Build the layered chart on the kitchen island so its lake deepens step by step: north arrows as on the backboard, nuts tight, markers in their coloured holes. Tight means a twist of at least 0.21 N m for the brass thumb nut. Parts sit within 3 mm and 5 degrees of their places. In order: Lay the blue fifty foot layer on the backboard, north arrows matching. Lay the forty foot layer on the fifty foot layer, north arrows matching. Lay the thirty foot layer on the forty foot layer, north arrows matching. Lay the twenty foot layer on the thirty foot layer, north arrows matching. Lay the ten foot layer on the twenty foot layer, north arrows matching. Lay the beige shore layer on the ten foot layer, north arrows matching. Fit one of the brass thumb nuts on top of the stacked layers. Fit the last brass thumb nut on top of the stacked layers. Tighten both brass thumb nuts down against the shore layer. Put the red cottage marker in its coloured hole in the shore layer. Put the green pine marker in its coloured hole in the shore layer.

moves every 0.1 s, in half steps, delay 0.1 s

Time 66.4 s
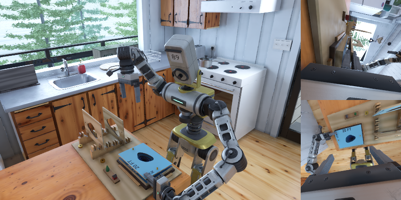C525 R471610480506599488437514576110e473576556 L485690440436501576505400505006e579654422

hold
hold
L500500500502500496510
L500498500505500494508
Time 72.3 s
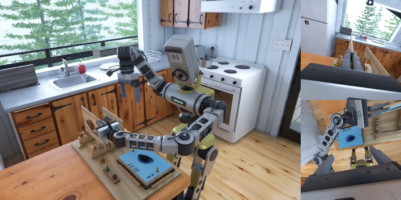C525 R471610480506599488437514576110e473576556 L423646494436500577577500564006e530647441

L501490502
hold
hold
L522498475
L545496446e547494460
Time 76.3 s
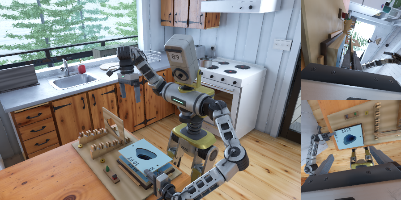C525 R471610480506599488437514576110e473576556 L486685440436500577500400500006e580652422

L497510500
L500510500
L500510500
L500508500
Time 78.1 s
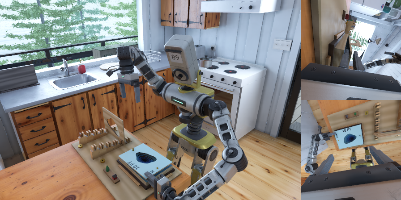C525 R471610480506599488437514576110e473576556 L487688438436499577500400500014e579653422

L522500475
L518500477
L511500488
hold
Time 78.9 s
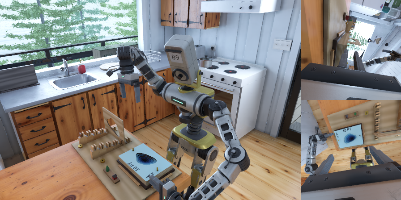C525 R471610480506599488437514576110e473576556 L492686432436500577503400502032e582652422

L488418532463500545500
L482428554458500549500
L475444573458500549500e517486500
L471456584459500550500e504490499
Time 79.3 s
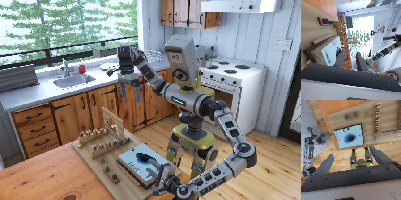C525 R471610480506599488437514576110e473576556 L489670439436500576533410527032e589647422

L467462589459500550500
L461470598460500547500
L454478605462500546500
L449488609465502541500
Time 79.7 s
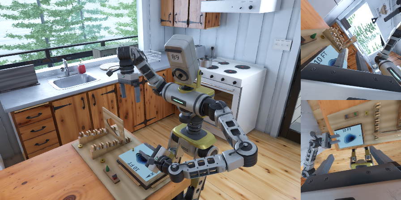C525 R471610480506599488437514576110e473576556 L482662459436500577561440551032e588646421

L448496607469500536500
L445500607471500535500e430526508
L445502607471500535500e423526512
L446504601476500532500e419524517
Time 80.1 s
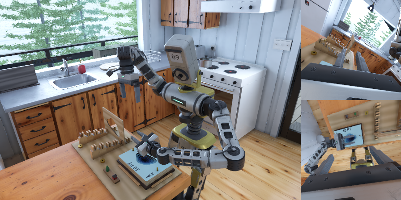C525 R471610480506599488437514576110e473576556 L470660483436500577574475562032e575652422

L449502591479500527500e423524522
L456502570486500515500e434514521
L466502548e449506518
L480502524e472500509
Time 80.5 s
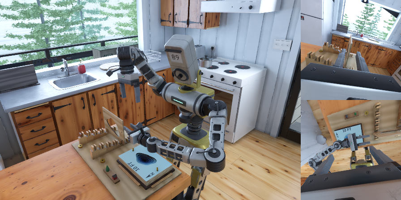C525 R471610480506599488437514576110e473576556 L459660503436500577577500564032e558656427

L493500507
L500500500
L502500499500500500500
L498502501
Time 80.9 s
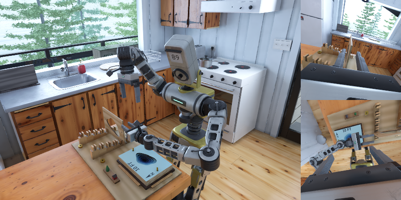C525 R471610480506599488437514576110e473576556 L457660506436500577577500564032e555656428

L491500511
L482500520
L476500529
L472502534
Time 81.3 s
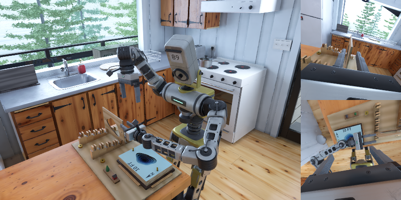C525 R471610480506599488437514576110e473576556 L454660509436500577577500564032e552657429

L473502531
L478500525
L489500515
hold
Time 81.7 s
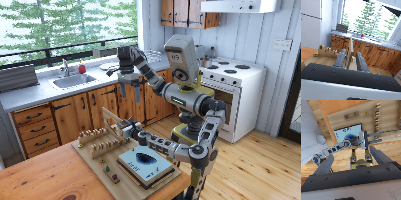C525 R471610480506599488437514576110e473576556 L449660515436500577577500564032e545657433

hold
L500500500500500500468
hold
hold
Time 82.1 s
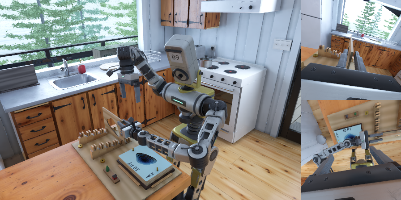C525 R471610480506599488437514576110e473576556 L449660515436500577577500564007e544657433

hold
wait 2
L500480500
L500460500
L502444499
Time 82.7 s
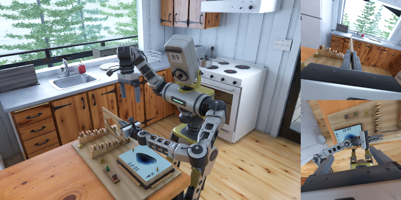C525 R471610480506599488437514576110e473576556 L449659515436500577577500564006e544656433

L502438499501500502500
L500440500
L500454500
L500474500
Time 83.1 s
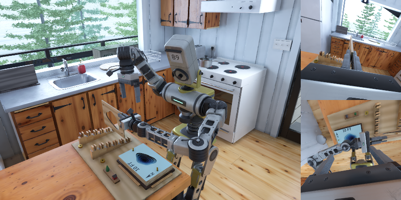C525 R471610480506599488437514576110e473576556 L449647515436500577577500564006e543646431

hold
hold
hold
L522498475
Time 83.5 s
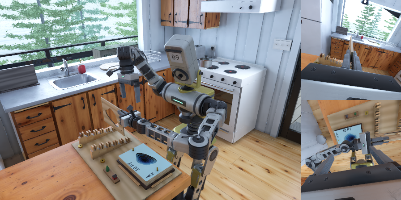C525 R471610480506599488437514576110e473576556 L449643515436500577577500564006e543644431

L544496447
L563496422
L573494412501500502500e601496463
L576494410
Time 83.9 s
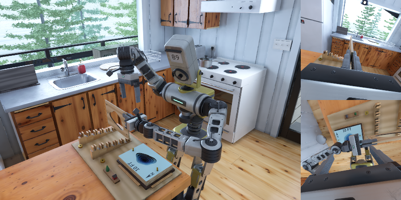C525 R471610480506599488437514576110e473576556 L459643503436500577577500564006e554644426

L578494409
L577496407
L576496406503500500500
L574498407505500497500e596492504
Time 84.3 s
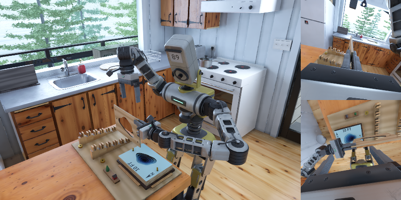C525 R471610480506599488437514576110e473576556 L476642482436500577577500564006e578643421

L567502407510500490500e583484508
L545508415521500478500e552492508
L522518426529500465500
L505524441535500459500
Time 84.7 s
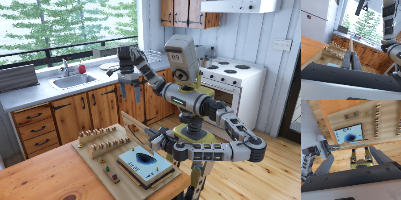C525 R471610480506599488437514576110e473576556 L489643464436499577576483563006e595641422

L496526452536500458500
L493530459535500459500
L493534459535500459500
L494538463536500460500
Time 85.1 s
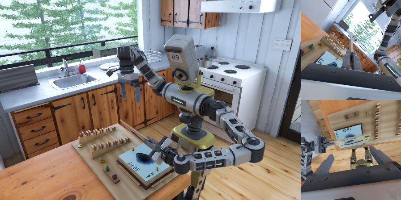C525 R471610480506599488437514576110e473576556 L488650453436500577564445553006e594641422

L494542467534498462500
L493546473531498461500e481498497
L496550476531500461500e482502498
L497554478533500463500e480514499
